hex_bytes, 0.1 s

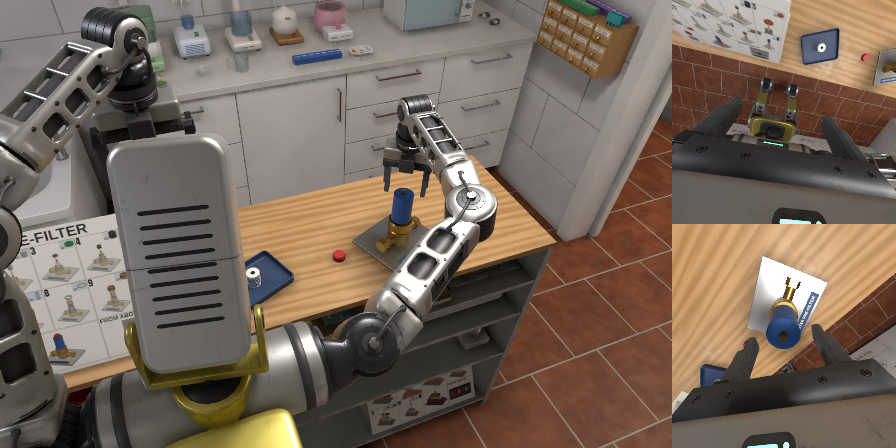R 170 749 922, 0 100 0, 97 0 -24, 75. L -273 467 616, 0 100 0, 94 0 35, 110. Base. Camera 931, 1 68 73, 100 -1 0

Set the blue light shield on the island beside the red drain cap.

8007FF87C800800800522800800800800800800000800800800
